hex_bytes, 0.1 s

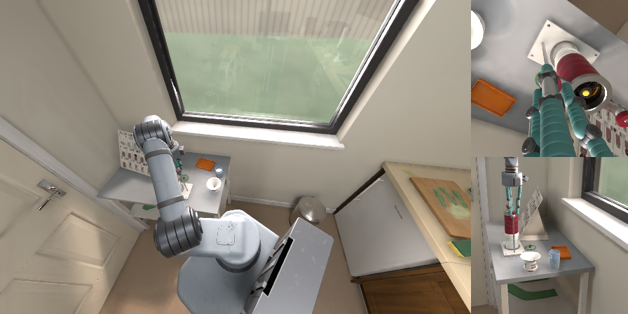R -335 740 555, -1 100 -1, -43 -1 -90, 29. Base. Camera 990, 0 75 67, 100 0 0

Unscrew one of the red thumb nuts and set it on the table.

80B7F27FE80080552FD48800800800
